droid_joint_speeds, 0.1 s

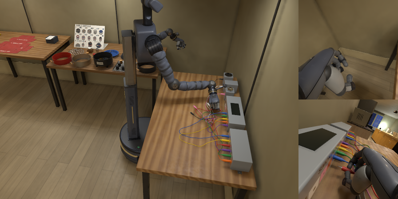R joints 22 11 -5 66 -50 -93 116, 533 -472 881, 19 -46 -87, -36 -86 37, 0, tips 18 35 106, 19 56 108, 7 45 63, -10 43 55, -22 42 51. L joints -11 35 17 128 35 -78 42, 441 351 1024, 14 -31 -94, -91 -42 0, 12, tips 17 -27 107, 17 -66 108, 6 -44 74, -10 -40 66, -21 -39 60. Torso joints 832. Base. Camera -182 -1757 2032, 11 79 -60, 99 -14 -1

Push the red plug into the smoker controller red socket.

[0.05, -0.01, -0.01, -0.07, -0.01, 0.01, 0.02, 1.00, 0.000, 0.000, 0.000, 0.000, 0.000, 0.000, 0.000, 0.000, 0.000, 0.000, 0.000, 0.000, 0.000, 0.000, 0.000, 0.01, 0.00, -0.01, -0.01, 0.00, 0.00, 0.00, 0.87, 0.000, 0.000, 0.000, 0.000, 0.000, 0.000, 0.000, 0.000, 0.000, 0.000, 0.000, 0.000, 0.000, 0.000, 0.000, 0.000, 0.000, 0.000, 0.00]
